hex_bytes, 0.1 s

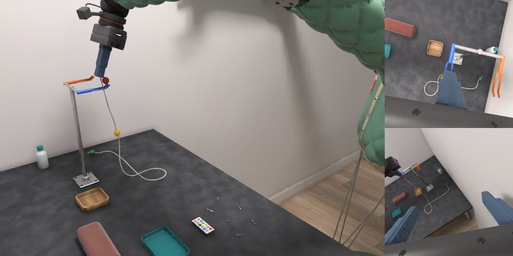R -13 7 1267, -70 66 -29, -29 11 95, 110. L -248 211 865, -29 93 -22, -60 0 80, 0. Camera 1353, 0 40 92, 100 0 0

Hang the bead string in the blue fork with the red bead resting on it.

8008008008008008000008067F5832800800800FFF
